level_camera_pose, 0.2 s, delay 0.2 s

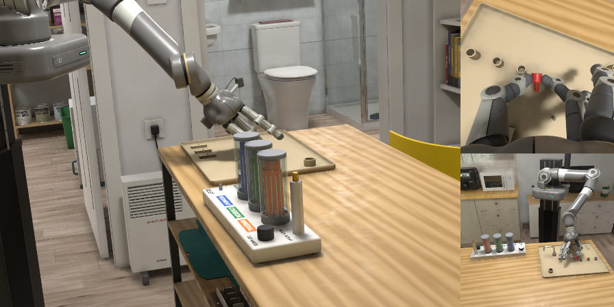R 23 494 2044, 58 78 23, 47 -9 -88, 16, tips 0 -22 176, 30 106 170, 0 18 178, -30 106 170. Base. Camera 534, -2 25 97, 100 7 0
R506624761558578523547491412016t500500500i500500500m500500500r500500500 B500500500

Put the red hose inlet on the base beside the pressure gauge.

R506621761541589520561489422001t500504499i500498501m500494498r500498501
